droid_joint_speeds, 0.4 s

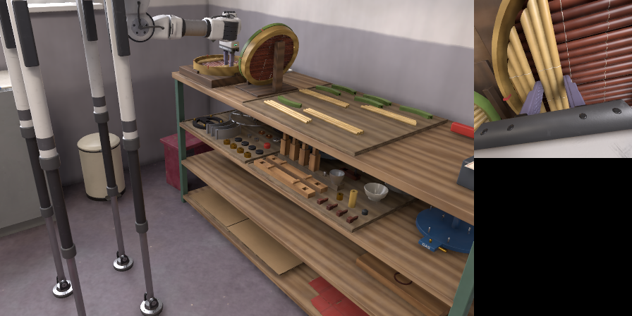R joints 11 84 -88 71 -96 90 -120, 814 256 895, 0 1 -100, 2 100 1, 38. Torso joints 676. Base. Camera -340 -1408 1365, 53 72 -44, 81 -58 2

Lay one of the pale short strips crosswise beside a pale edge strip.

[0.02, -0.03, 0.04, 0.02, -0.05, 0.03, -0.01, 0.74, 0.001, 0.000, 0.000, 0.000]
